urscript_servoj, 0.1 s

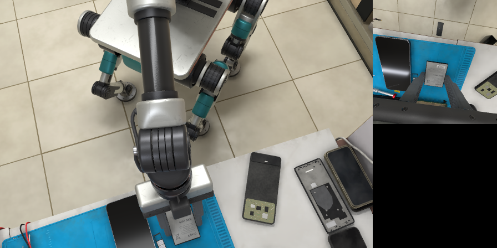R joints -24 74 13 39 -9 52 -15, 683 383 18, 20 20 -96, -71 71 0, 55. Torso joints 163. Camera 780 444 814, -34 -18 -92, -45 89 0
servoj([-0.4249, 1.2944, 0.2188, 0.6736, -0.1514, 0.9155, -0.2536])
rq_move(146)
set_torso([0.163])

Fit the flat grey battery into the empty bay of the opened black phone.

servoj([-0.4245, 1.2869, 0.2190, 0.6773, -0.1512, 0.9191, -0.2529])
rq_move(163)
